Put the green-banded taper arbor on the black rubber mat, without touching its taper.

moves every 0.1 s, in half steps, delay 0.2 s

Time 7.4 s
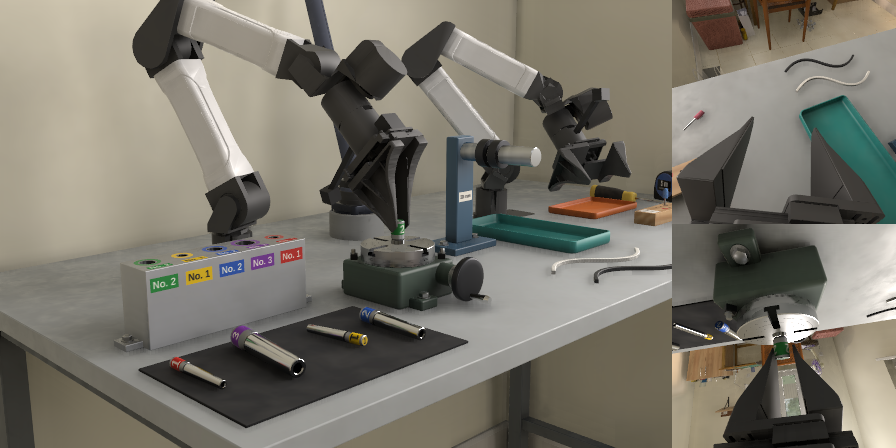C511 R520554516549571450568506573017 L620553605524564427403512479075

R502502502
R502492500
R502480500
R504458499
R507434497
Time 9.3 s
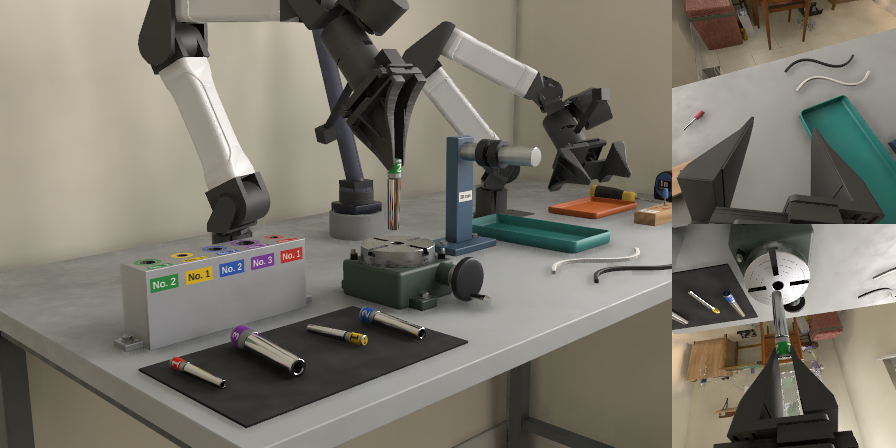C511 R517533514546576453567505574017 L620553605524564427403512479075

R439500395521506516500
R435506392523506519500
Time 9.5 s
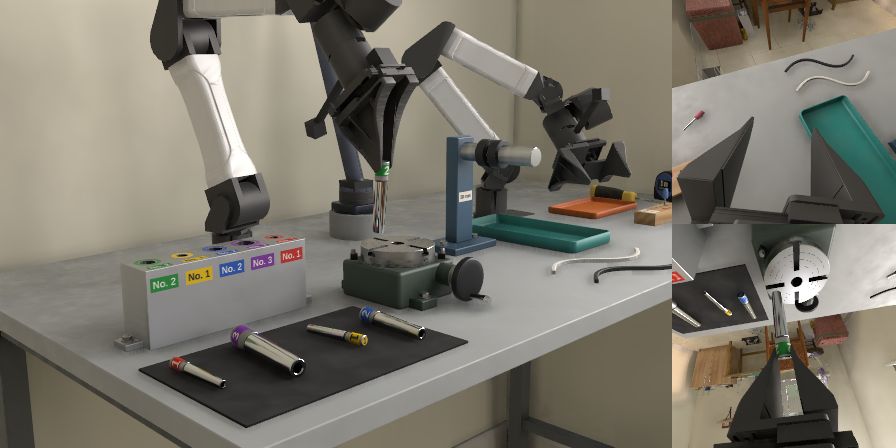C511 R512534507541581457568504573017 L620553605524564427403512479075

R436516390524506521500
R436524390524506521500
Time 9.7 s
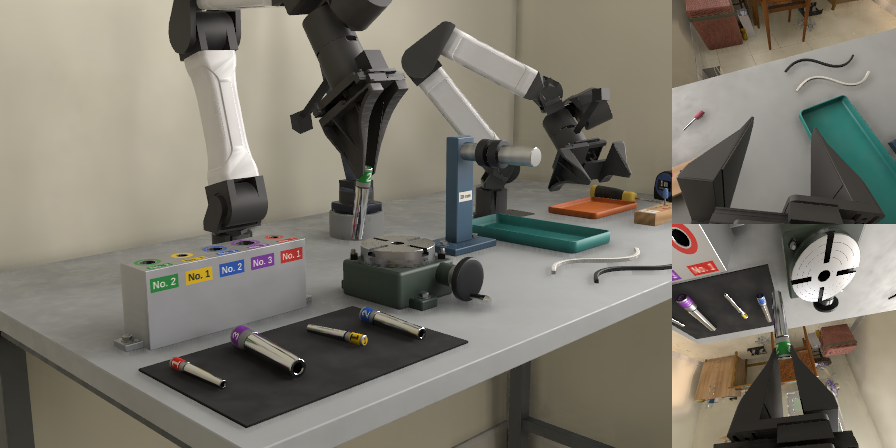C511 R506535498535586463570502572017 L619553605524564427403512479075

R441532395526506523500
R445540404528508524500
